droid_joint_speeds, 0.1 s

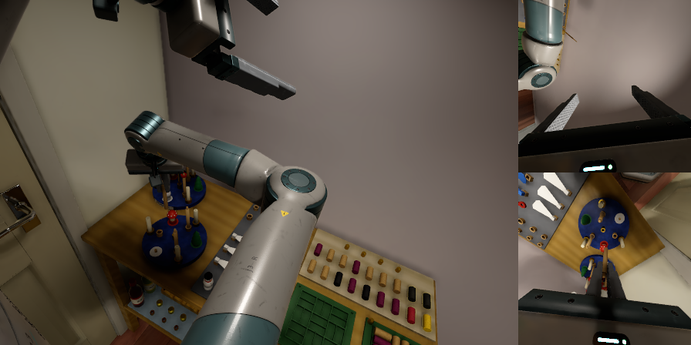R joints 90 -9 -90 94 -107 80 -122, 509 264 1039, 24 25 -94, -73 69 -1, 11. L joints 135 18 -76 117 77 -94 46, 518 -37 1504, 87 -20 -44, 46 65 61, 128. Torso joints 764. Base. Camera 163 -259 1610, 66 40 -63, 60 -79 12

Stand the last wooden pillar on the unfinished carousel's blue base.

[-0.27, -0.02, -0.27, -0.02, -0.26, -0.30, -0.26, 1.00, 0.00, 0.00, 0.00, 0.00, 0.00, 0.00, 0.00, 0.00, 0.000, 0.000, 0.000, 0.00]
